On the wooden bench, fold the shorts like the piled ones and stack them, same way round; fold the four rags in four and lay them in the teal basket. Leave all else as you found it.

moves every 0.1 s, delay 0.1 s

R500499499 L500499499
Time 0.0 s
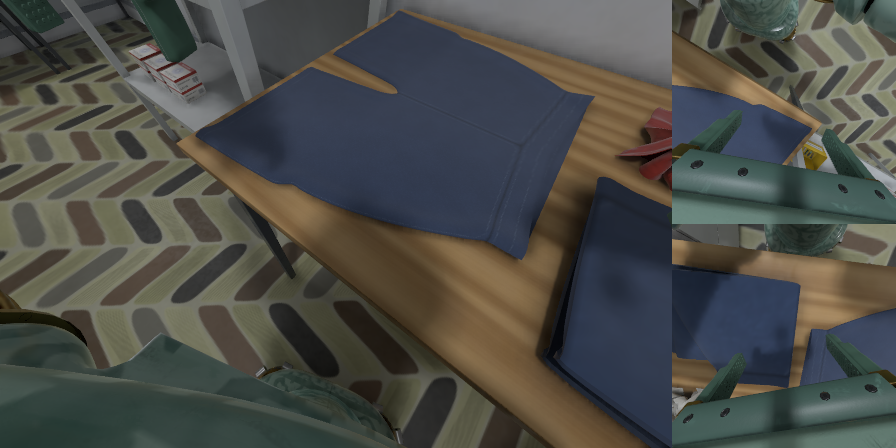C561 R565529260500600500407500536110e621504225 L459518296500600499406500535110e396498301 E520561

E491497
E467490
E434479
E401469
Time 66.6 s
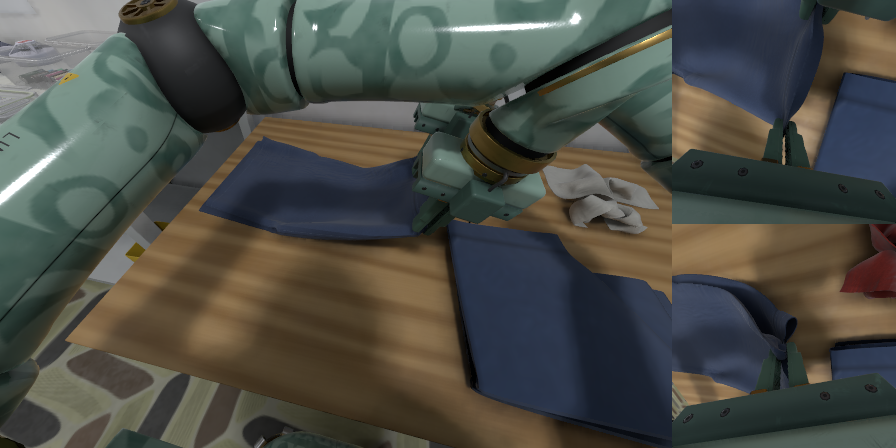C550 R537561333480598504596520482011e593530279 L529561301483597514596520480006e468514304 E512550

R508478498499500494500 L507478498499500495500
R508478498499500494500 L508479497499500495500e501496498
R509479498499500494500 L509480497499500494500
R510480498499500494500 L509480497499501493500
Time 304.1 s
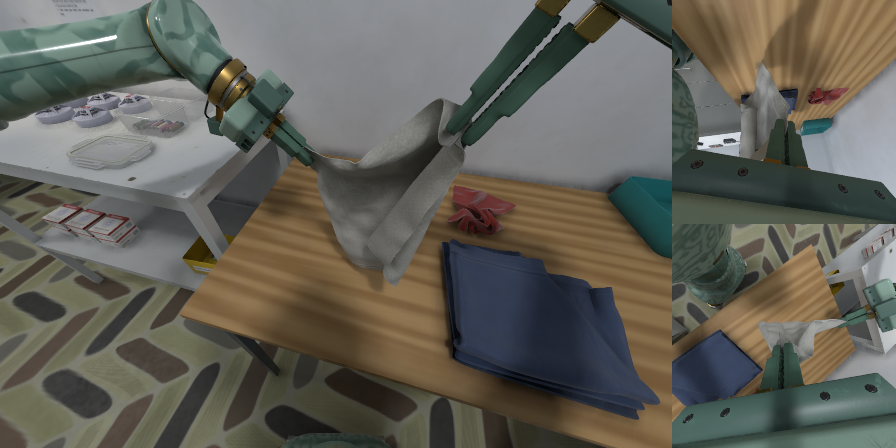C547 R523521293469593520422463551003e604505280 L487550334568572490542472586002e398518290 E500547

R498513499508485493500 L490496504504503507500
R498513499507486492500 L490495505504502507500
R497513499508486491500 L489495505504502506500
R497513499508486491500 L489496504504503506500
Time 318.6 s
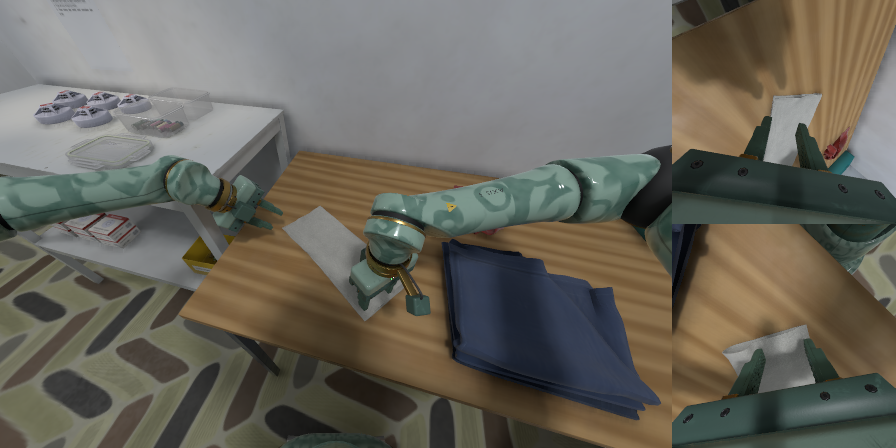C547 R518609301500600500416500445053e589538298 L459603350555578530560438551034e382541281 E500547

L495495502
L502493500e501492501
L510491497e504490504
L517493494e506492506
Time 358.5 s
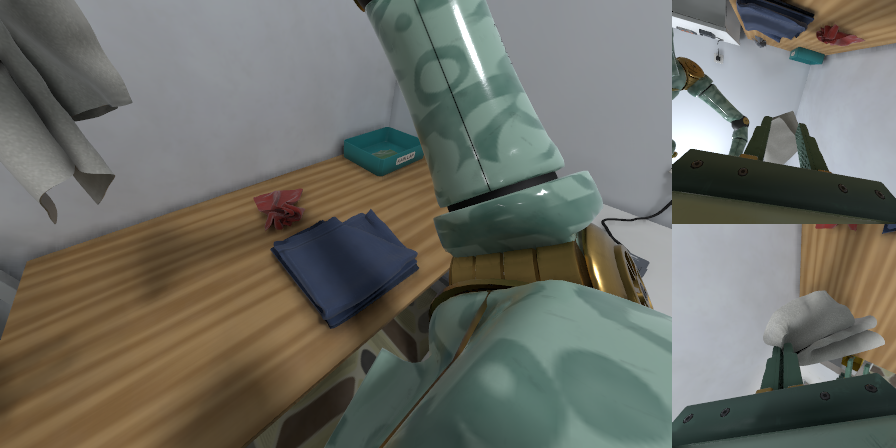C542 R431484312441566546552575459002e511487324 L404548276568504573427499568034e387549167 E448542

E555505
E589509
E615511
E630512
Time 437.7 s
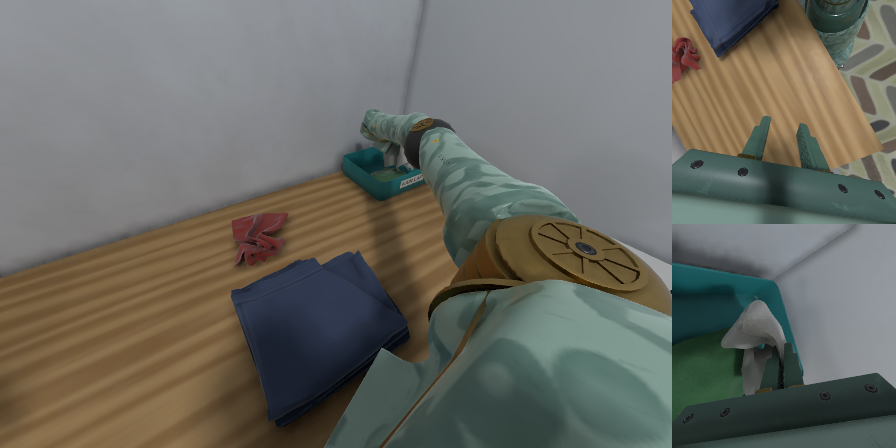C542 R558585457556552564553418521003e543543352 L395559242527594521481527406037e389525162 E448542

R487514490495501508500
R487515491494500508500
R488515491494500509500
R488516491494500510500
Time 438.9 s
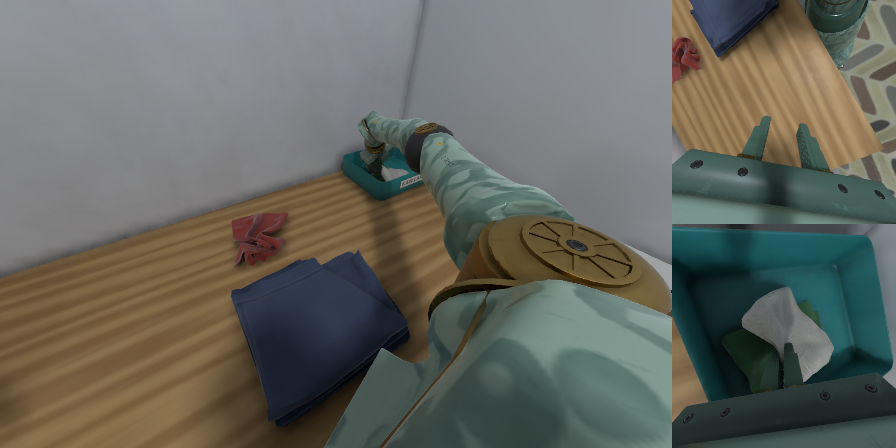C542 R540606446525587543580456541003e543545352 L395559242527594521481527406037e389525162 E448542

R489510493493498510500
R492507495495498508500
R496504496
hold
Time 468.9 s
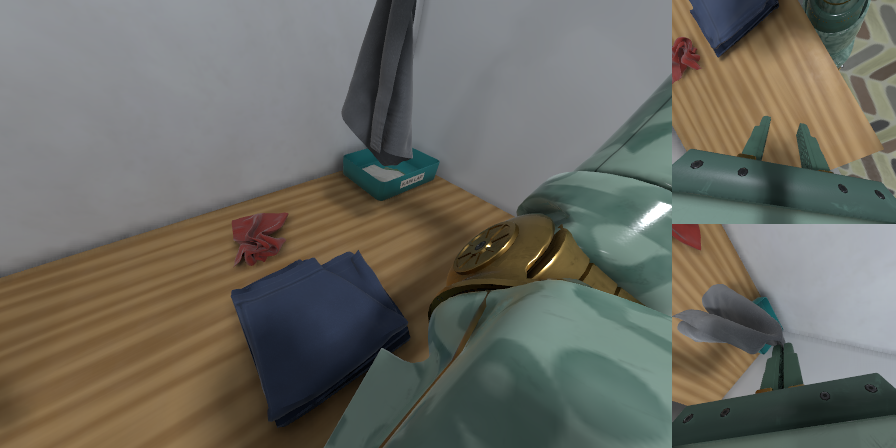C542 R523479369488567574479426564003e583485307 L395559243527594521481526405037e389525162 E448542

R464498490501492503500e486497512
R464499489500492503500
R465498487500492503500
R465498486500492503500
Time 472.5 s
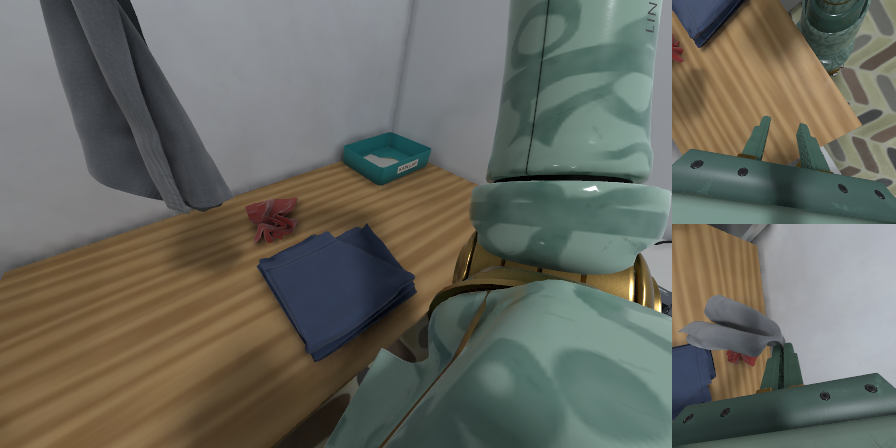C542 R446480327441567546453426548003e541477319 L395559243527594521481527406037e390525162 E448542

B497533490
B498523494
B499512497
hold
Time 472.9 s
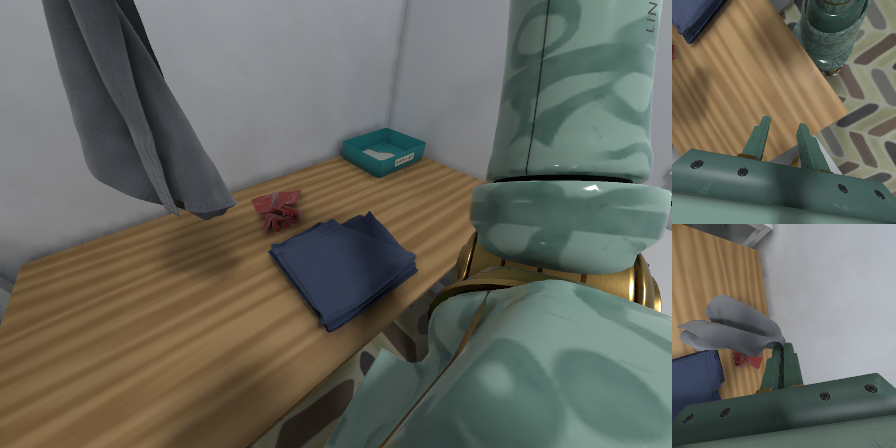C542 R446480327441566546453426548003e541477320 L395559243527594521481527406037e390525162 E448542

R502500502
hold
hold
hold
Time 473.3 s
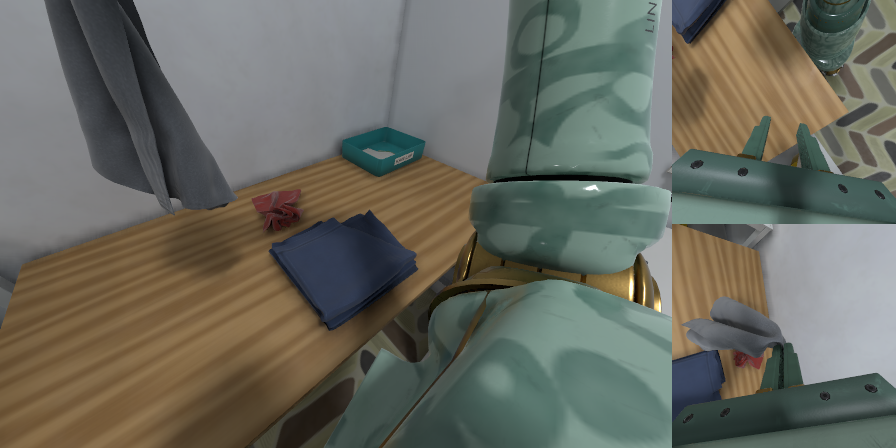C542 R446480328441567546453426548003e540477319 L395559243527594521481527406037e389525162 E448542

hold
hold
E507500
E527499
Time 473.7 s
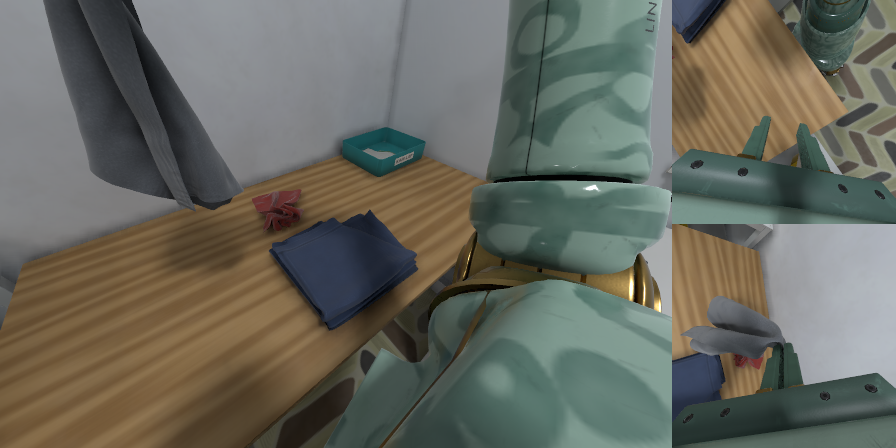C542 R446480328441567546453426548003e540477319 L395559243527594521481527406037e389525162 E448542

E559497
E592496
E618495
E631495
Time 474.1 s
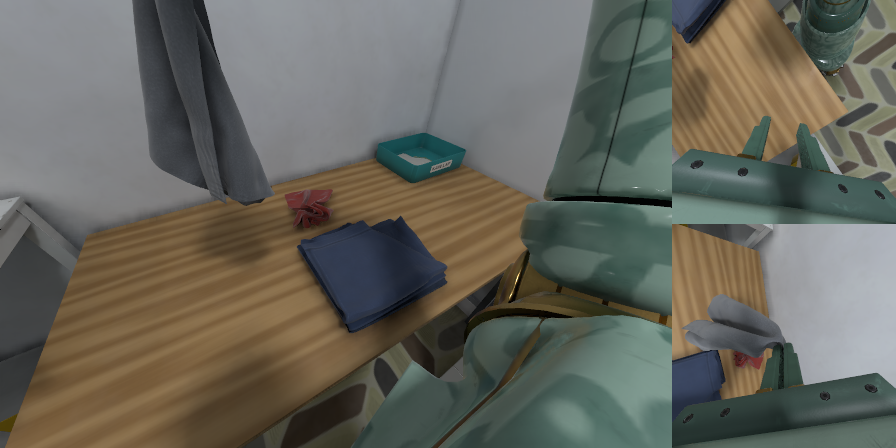C542 R467480336452567557464426556003e558477309 L400559263531594515462527411037e378525185 E460542

E629495
E611496
E580497
hold
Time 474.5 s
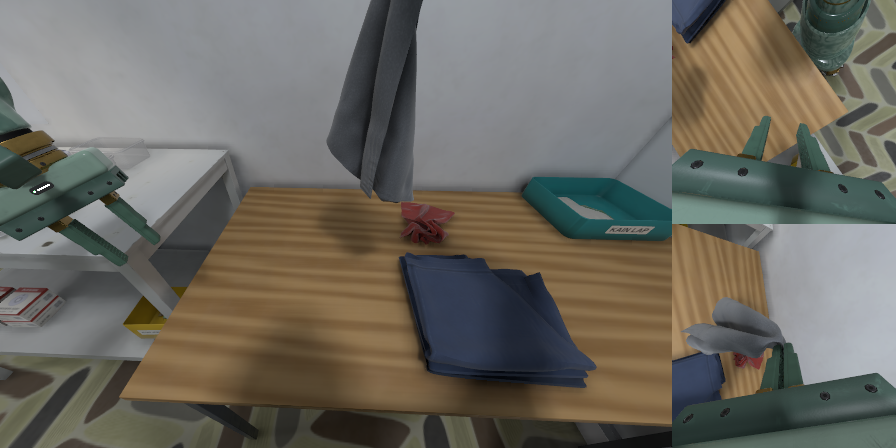C540 R528481336488567574499426567003e591477266 L432560309534594497421527444037e373526254 E491540

hold
hold
hold
hold
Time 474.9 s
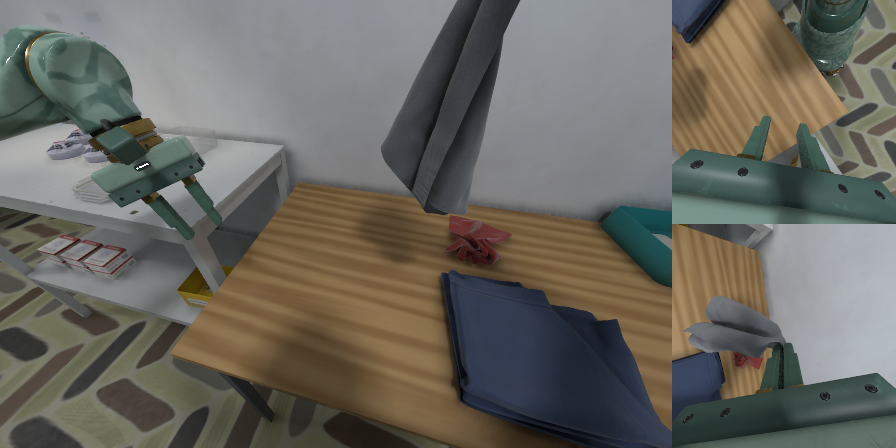C540 R544481330500567575509426566003e595477251 L445560318533594491414527457037e378526273 E500540

hold
hold
hold
hold
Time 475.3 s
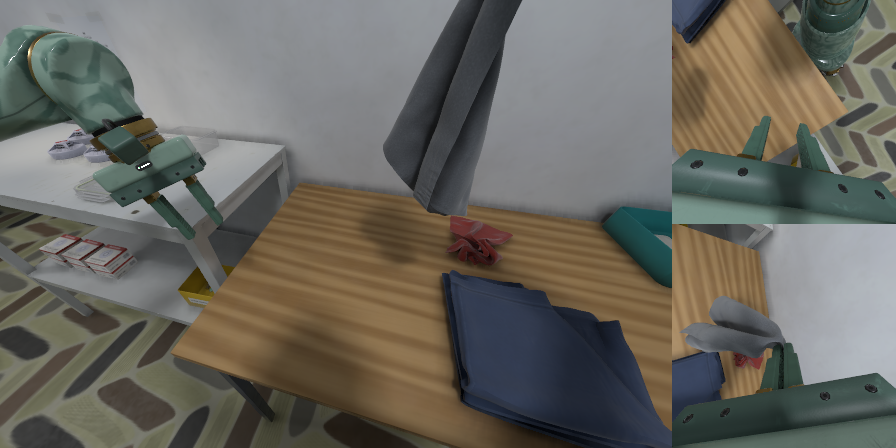C540 R544481330500567575509426566003e595477251 L446560318533594491414527457037e378526273 E500540

hold
hold
hold
hold
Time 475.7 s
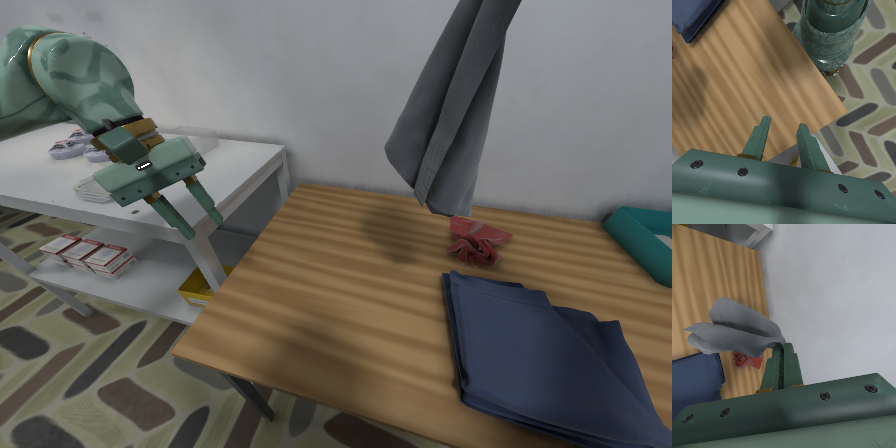C540 R544481330500567575509426566003e595477251 L446560318533594491414527457037e378526273 E500540

hold
hold
hold
hold
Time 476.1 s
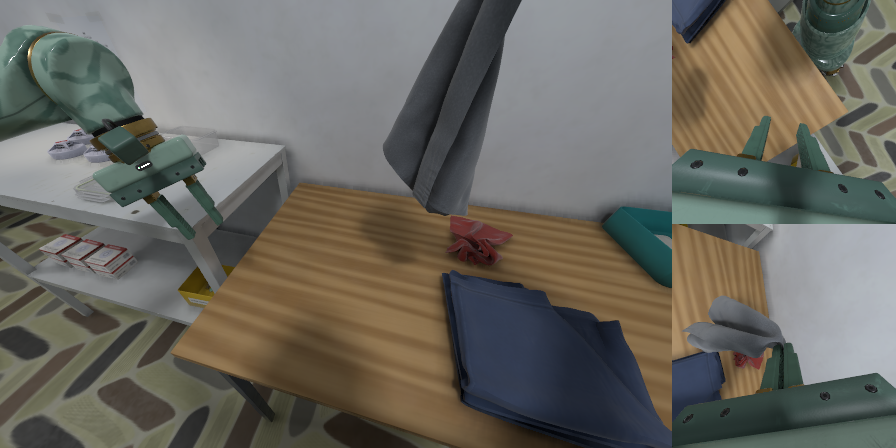C540 R544481330500567575509426566003e595477251 L446560318533594491414527457037e378526273 E500540

hold
hold
hold
hold
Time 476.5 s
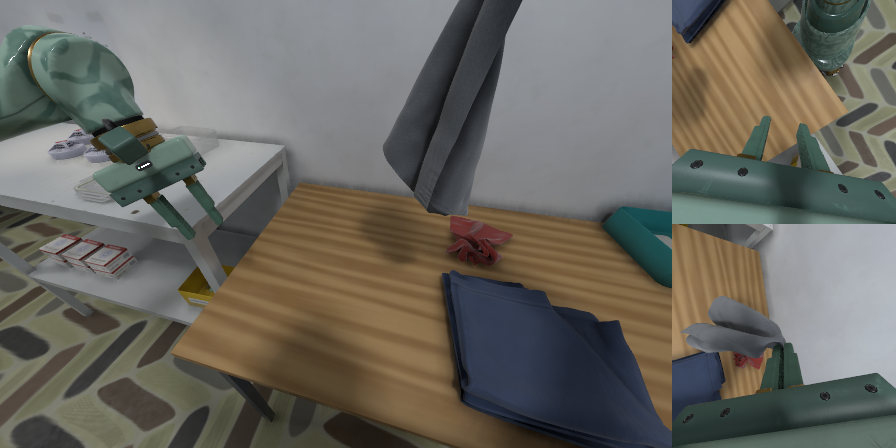C540 R544481330500567575509426566003e595477251 L446560318533594491414527457037e378526273 E500540

hold
hold
hold
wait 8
R503499498501500502500e503500495
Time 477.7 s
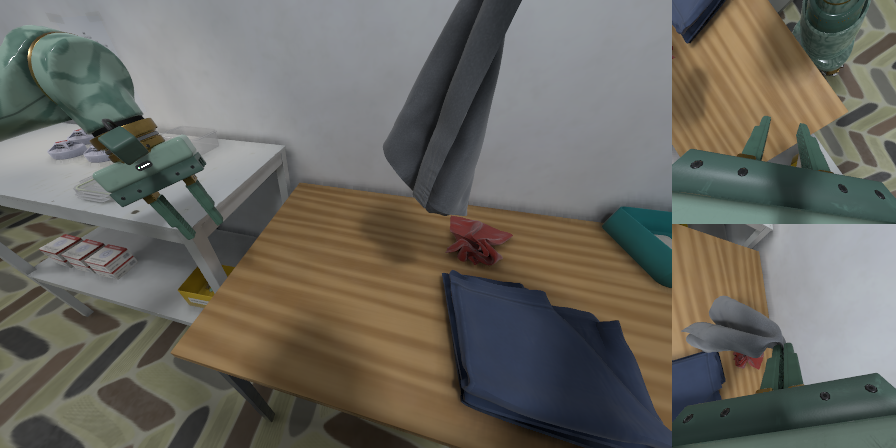C540 R544481330500567575509426566003e595477251 L446560318533594491414527457037e378526273 E500540

R508499497501500504500e507500489
R513499496502501506500e511500483
R517499495503501507500e513500477
R521498493503501509500e514501472
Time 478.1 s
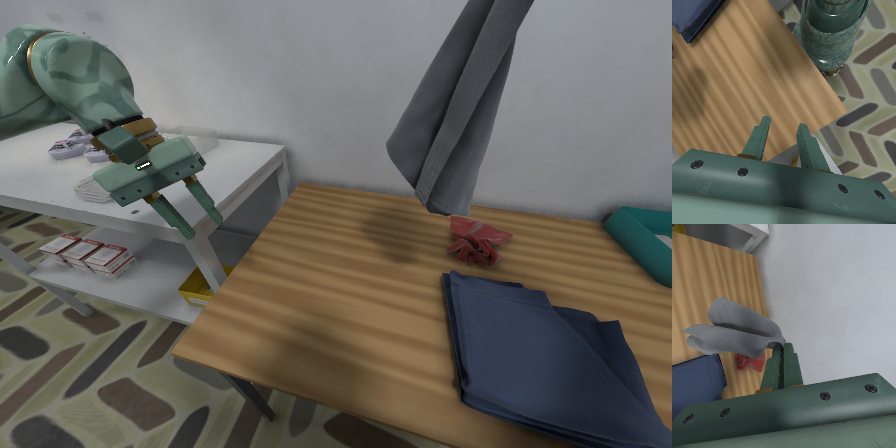C540 R548481329496564576515425564003e598477247 L446560318533594491414527457037e378526273 E500540

R525496492503502510500e514502467
R529494491504502511500e513502464
R532493489504503512500e512503461
R536491487504503513500e509505460
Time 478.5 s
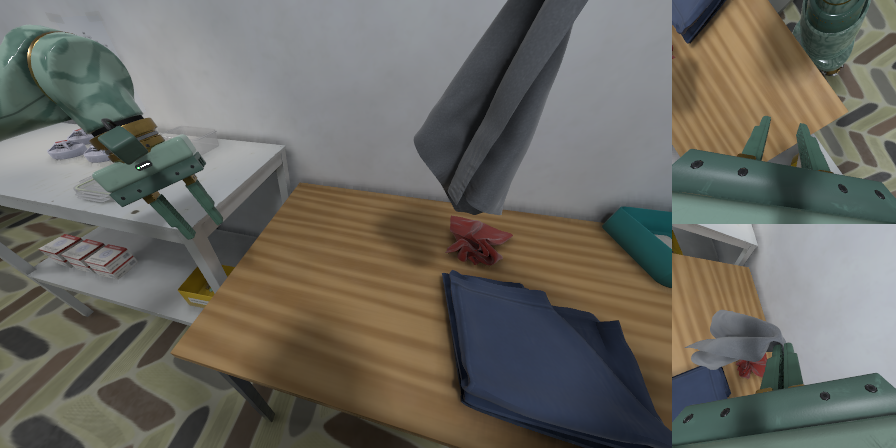C540 R559479326489559580528425560003e604478233 L446560318533594491414527457037e378526273 E500540

R538490486505503512500e506505460
R540489485505504512500e503506460
R542487483505505513500e499506462
R545487481505506513500e497506463
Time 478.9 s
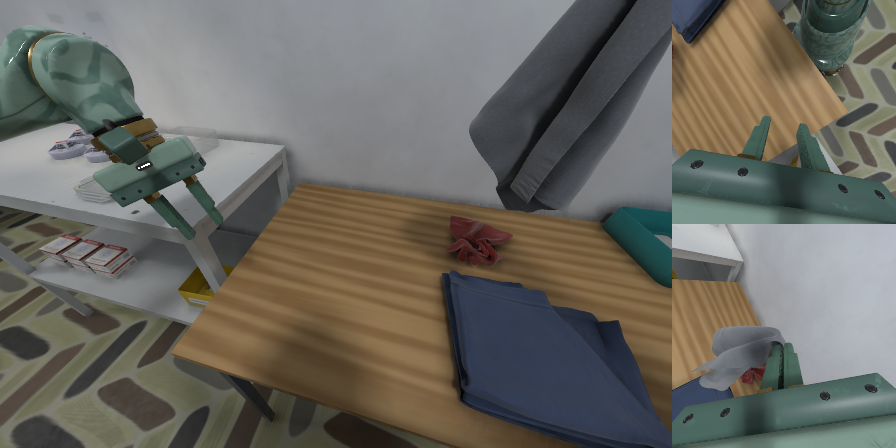C540 R575475320482550585544427553003e608481216 L446560318533594491414527457037e378526273 E500540

R546487480505506512500e496506466
R545488479505506511500e495506470
R544490479505506510500e494506474
R540492481504506508500e494506479
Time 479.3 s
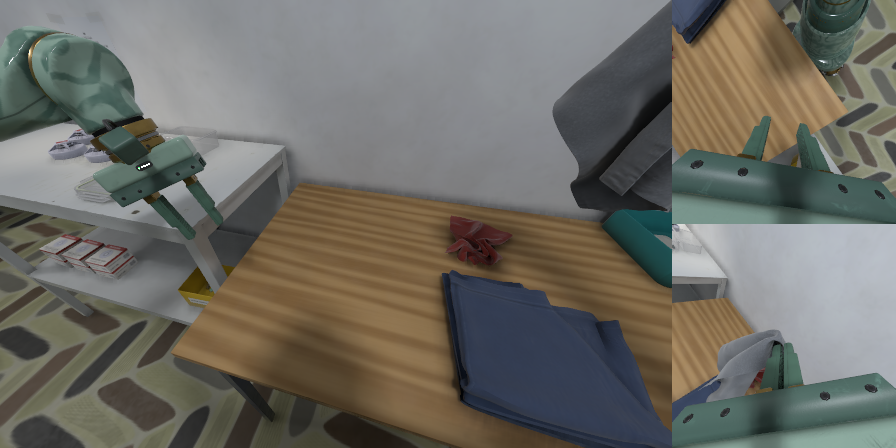C540 R595470312480539590561433543003e607484201 L446560318533594491414527457037e378526273 E500540

R535494483504505506500e495505484
R527496486503504504500e496503488
R518497491502503503500e497502492
R508499495
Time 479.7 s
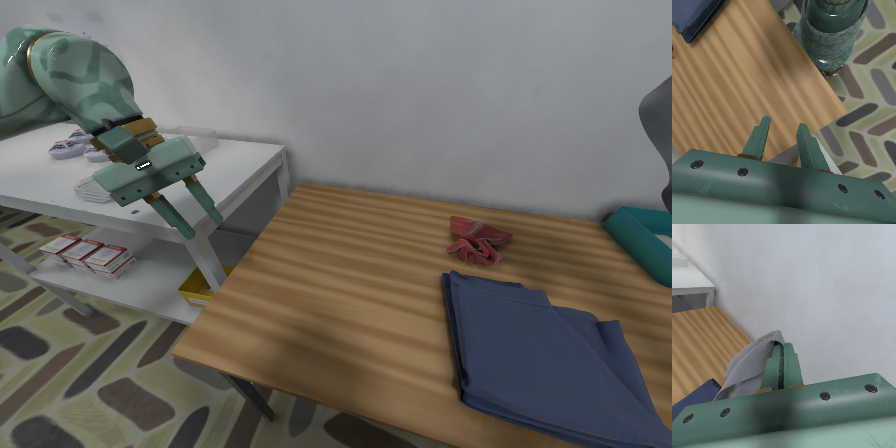C540 R609467305483533593569436535003e605487193 L446560318533594491414527457037e378526273 E500540

hold
hold
hold
hold
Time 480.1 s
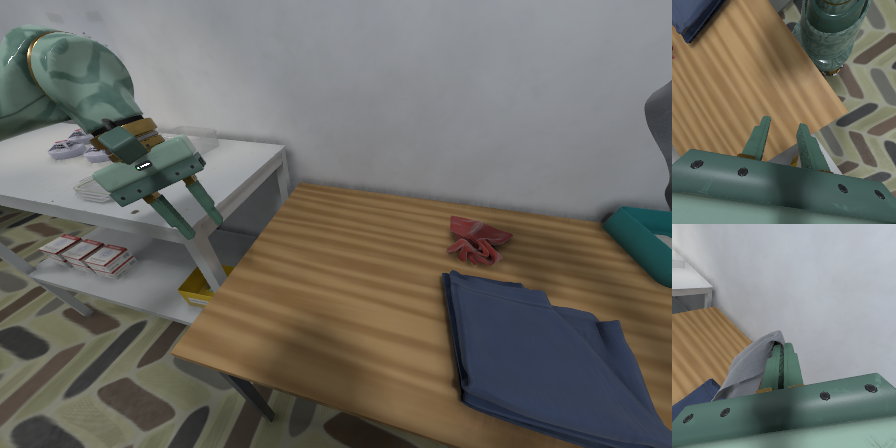C540 R610467304483532593569437534003e604487192 L446560318533594491414527457037e378526273 E500540

R500499500
R500499500500501501500
hold
R500500499500500500500
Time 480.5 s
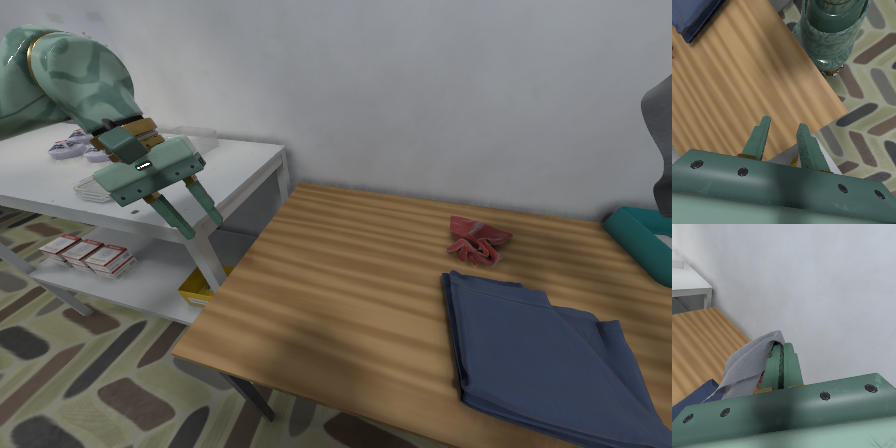C540 R610467304484532593570437534003e604486192 L446560318533594491414527457037e378526273 E500540

hold
hold
hold
hold
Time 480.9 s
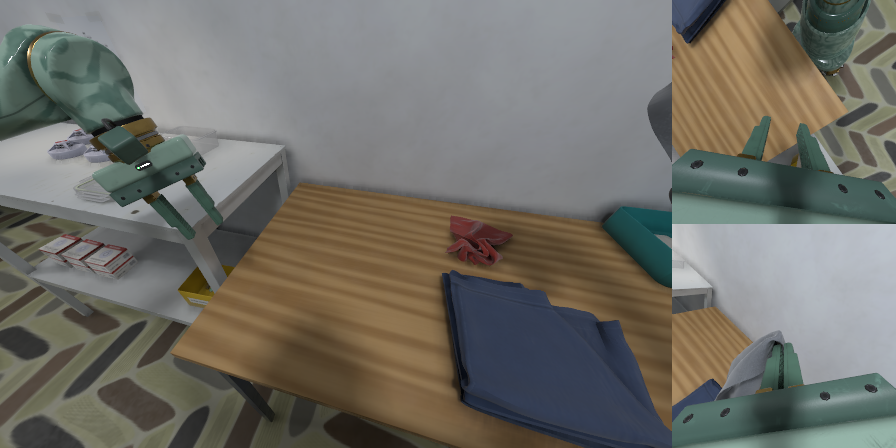C540 R610467304484532593570437534003e604487192 L446560318533594491414527457037e378526273 E500540

hold
hold
hold
hold
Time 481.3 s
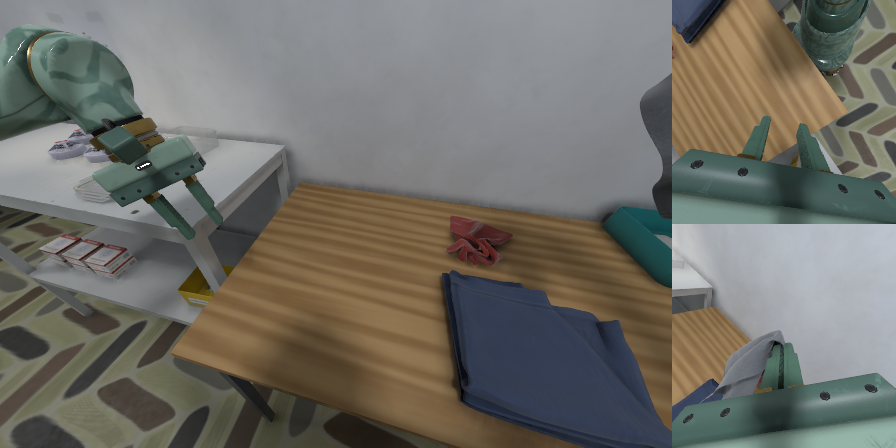C540 R610467304484532593570437534003e604487192 L446560318533594491414527457037e378526273 E500540

hold
hold
hold
hold
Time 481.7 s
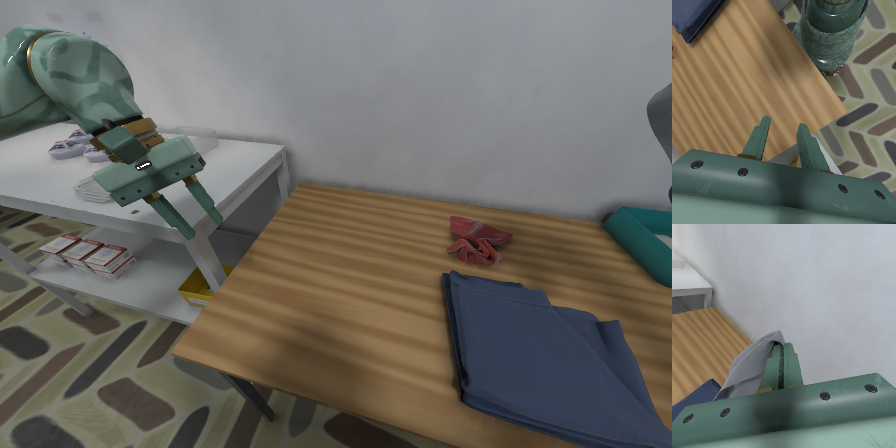C540 R610467304484533593570437534003e604487192 L446560318533594491414527457037e378526273 E500540

hold
hold
hold
hold
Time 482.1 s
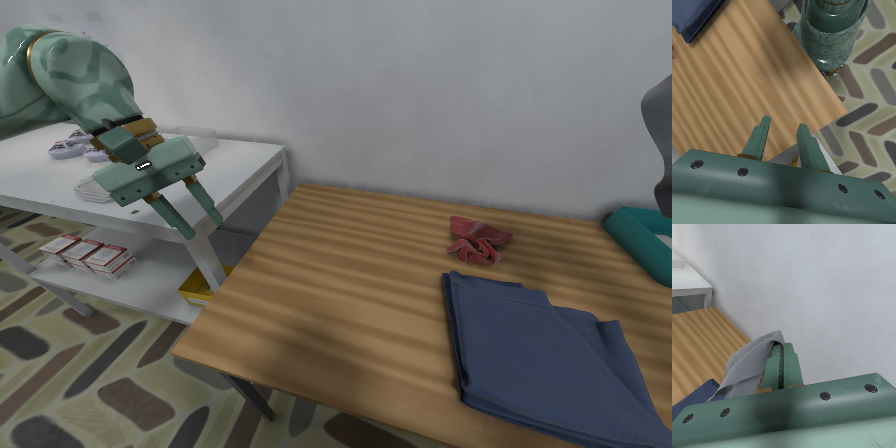C540 R610467304484533593570437534003e604487192 L446560318533594491414527457037e378526273 E500540

hold
hold
hold
hold
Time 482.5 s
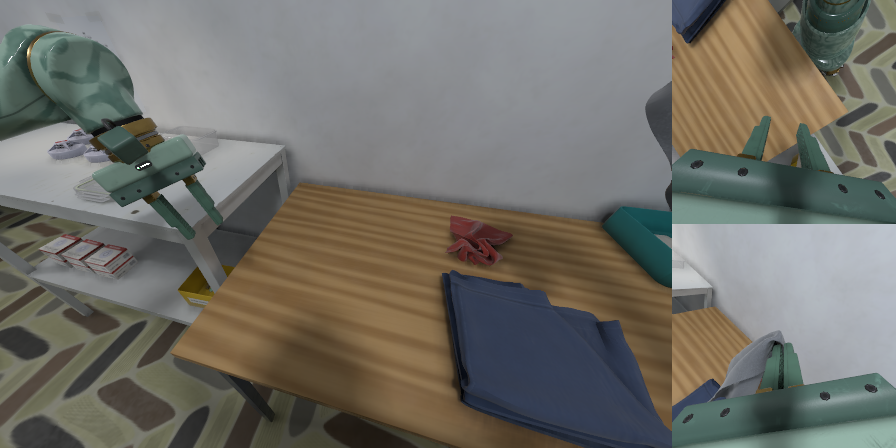C540 R610467304484533593570437534003e604487192 L446560318533594491414527457037e378526273 E500540

hold
hold
R502503501500500498500
R512518507500500487500
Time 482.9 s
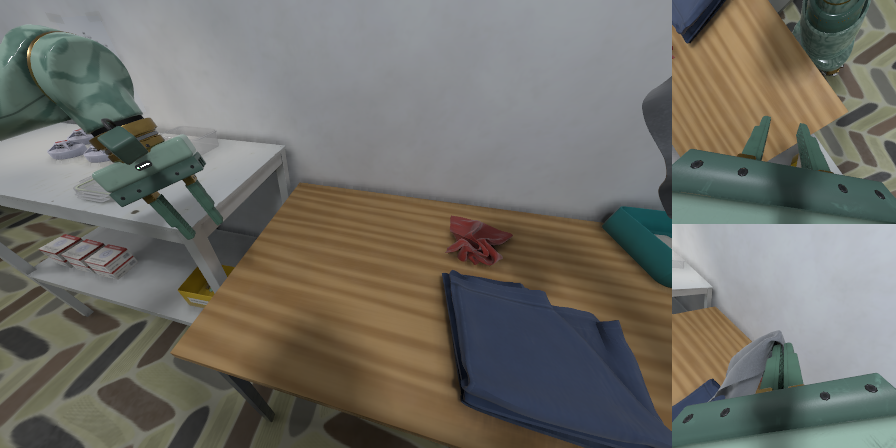C540 R610467304484533593570437534003e604487192 L446560318533594491414527457037e378526273 E500540

R525541516500498472500
R530557523499494459500
R523557522498492457500
R512542515499492466500
